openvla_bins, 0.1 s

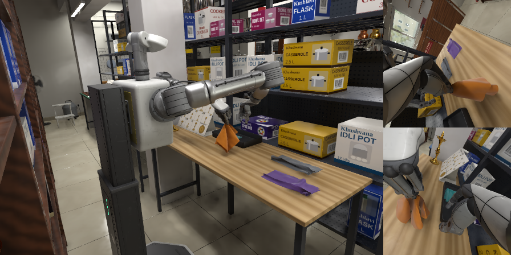R 312 -43 1461, -10 96 24, -28 -26 92, 28, tips 14 20 134, 17 81 136, 6 47 80, -11 43 71. L 207 -32 1444, 40 79 47, -56 -19 80, 0, tips 17 -43 136, 18 -58 136, 7 -49 68, -11 -47 61. Base. Camera 597, -6 -96 -28

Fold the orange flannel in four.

131 132 123 128 138 138 68 128 128 128 128 128 128 128 128 128 128 128 128 128 125 128 127 125 129 0 128 128 128 128 128 128 128 128 128 128 128 128 128 128 128
